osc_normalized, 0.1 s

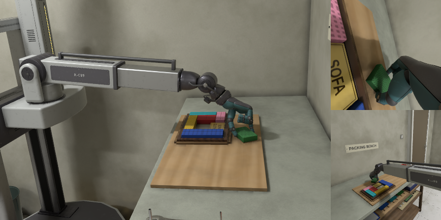R 881 16 35, 23 -40 -89, 85 52 -1, 28, tips 15 12 122, 15 78 123, 7 32 75, -8 29 69, -16 29 59. Base. Camera 1023 -1272 575, -31 89 -32, 95 30 -8

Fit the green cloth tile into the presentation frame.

[-0.006, 0.000, 0.059, -0.001, 0.001, -0.007, 0.72, 0.000, 0.000, 0.000, 0.000, 0.000, 0.000, 0.000, 0.000, -0.008, 0.001, 0.000, -0.008, 0.000, 0.000, 0.000, 0.000, 0.000, 0.000]
